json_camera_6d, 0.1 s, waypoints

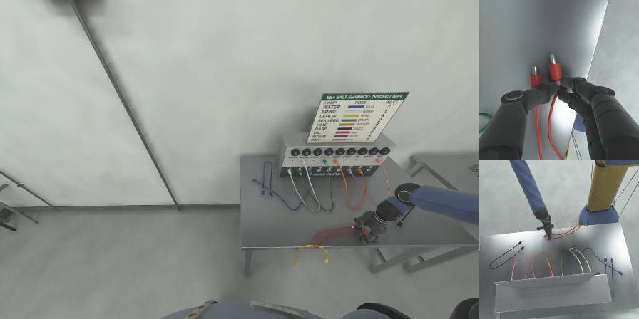R 647 398 854, 3 73 69, 11 68 -72, 0, tips 0 -13 175, 15 11 176, -15 8 177. Base. Camera 1749, -1 -73 -68
{"arm": {"position": [0.647, 0.398, 0.854], "rotation": [0.994, -0.092, 0.059, 0.107, 0.682, -0.724], "gripper": 0.000, "thumb": [0.000, -0.013, 0.175], "index": [0.015, 0.011, 0.176], "middle": [-0.015, 0.008, 0.177]}, "base": [0.000, 0.000, 0.000]}

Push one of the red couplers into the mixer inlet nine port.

{"arm": {"position": [0.647, 0.399, 0.854], "rotation": [0.995, -0.084, 0.059, 0.100, 0.677, -0.729], "gripper": 0.016, "thumb": [0.000, -0.020, 0.176], "index": [0.015, 0.018, 0.178], "middle": [-0.015, 0.020, 0.178]}, "base": [0.000, 0.001, 0.000]}
